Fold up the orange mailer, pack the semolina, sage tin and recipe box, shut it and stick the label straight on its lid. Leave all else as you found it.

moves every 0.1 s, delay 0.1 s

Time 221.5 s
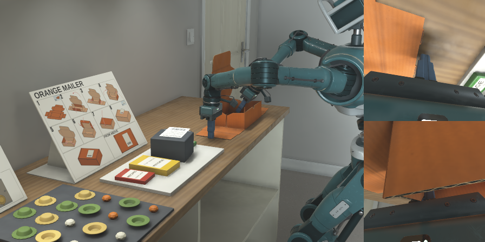C516 R566635772451584523457500410003e640556808 L530637677499600499458498409000e567563615

L501506502e499502502
L502506504
L502506506
L503505508
L504499508502501498500
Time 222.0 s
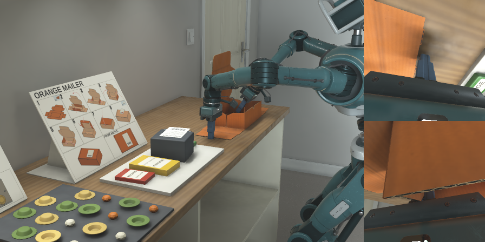C516 R566635772451584523457500410003e640556808 L530637677498600498458497409000e566564615

L503492507505500497500
L501487504509500496500
L502487506512500495500
L503490508514500493500
L503491509515500492500
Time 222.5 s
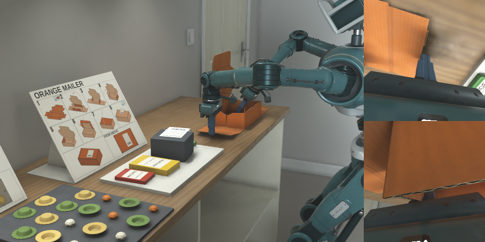C516 R566635772451584523457500410003e641556808 L531632679506599513458515410000e568565611

L504492511516500492500
L505493512516500493500
L506494514515501493500
L507496516513501493500
R500508499 L508498517509501495500
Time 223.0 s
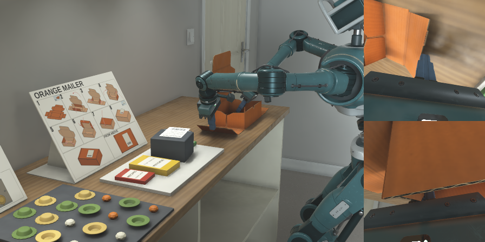C516 R566635772451584524456500410003e641556808 L532628682517592537461540417000e571568606

L507499516505500497500
L509497519504500498500e497496506
L510497521e496496508
L507498515
hold
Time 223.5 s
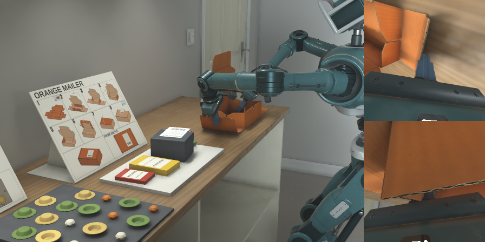C516 R566635772451584524456500410003e641556808 L537626691520588543463548420000e569568608

L501501504501500499500
L501501503
hold
hold
L502513506493501503500
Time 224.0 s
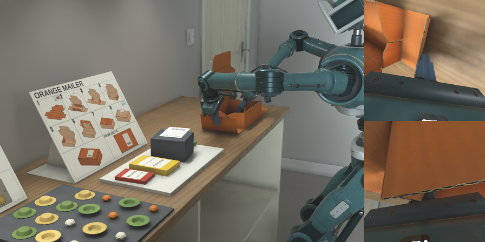C516 R566635772451584524456500410003e641556808 L537626692521588544463548421000e569568608

L503524509486501507500
L504529509483501508500
L501526505484500508500
L501514503489500506500
L501506504494500504500
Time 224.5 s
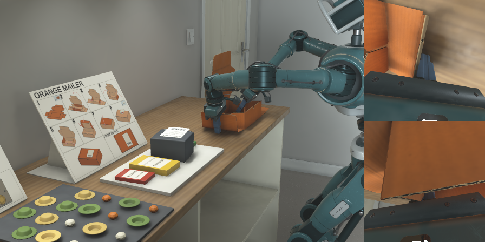C516 R566635772451584524456500410003e641556808 L538636694510597521458523412000e565567617

L502504505497500501500
L502503506500500499500
L502498505505500497500
L502491505511500495500
L502486506514500493500
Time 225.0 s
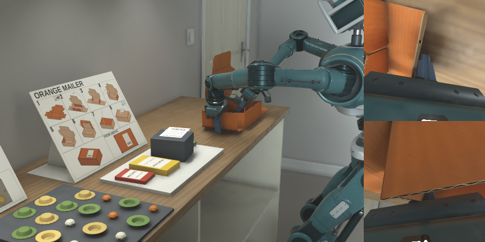C516 R566635772451584524456500410003e641556808 L538636695510597522458524412000e565566619

L503485507516500492500
L502485506516500492500e505506486
L501485505516500492514e505506487
L502487507515500493500
L503489508513500494528
